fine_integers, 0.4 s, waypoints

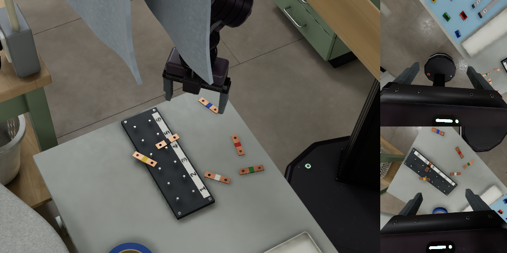R 366 -487 264, -1 0 -100, 0 100 0, 99. L 512 -15 309, 0 0 -100, 0 -100 0, 110. Camera 1119 -309 1278, -56 -14 -82, -28 96 3
36606,-48662,26423,1,-31366,-31,9912,51175,-1521,30907,-31398,3,11,11000

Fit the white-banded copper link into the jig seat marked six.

36823,-44079,11588,-448,-31429,37,7000,51157,-1619,30833,-31407,-1,-1,11000
